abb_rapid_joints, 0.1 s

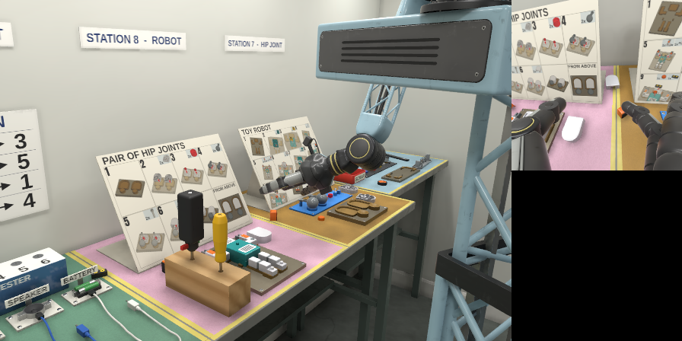R joints 37 81 17 119 -53 -55 73, 642 31 134, 69 54 -48, 52 -84 -19, 98, tips 0 -67 176, 30 123 158, 0 55 178, -30 125 157. Torso joints 820. Camera -384 599 510, 87 -42 -27, -43 -90 1
MoveAbsJ [36.7,81.0,17.1,118.5,-53.2,-55.1,73.3], vmax, fine, tool0;
g_MoveTo 98.5;
Set_thumb [0.0,-66.6,176.4];
Set_index [30.3,123.3,158.3];
Set_middle [0.0,55.1,178.2];
Set_ring [-30.3,124.7,157.0];
Set_torso [819.6];

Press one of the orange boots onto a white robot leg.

MoveAbsJ [33.7,78.6,17.9,121.3,-38.0,-54.5,69.4], vmax, fine, tool0;
g_MoveTo 79.6;
Set_thumb [0.0,-57.7,176.3];
Set_index [30.3,125.0,156.7];
Set_middle [0.0,43.1,173.7];
Set_ring [-30.3,125.3,156.4];
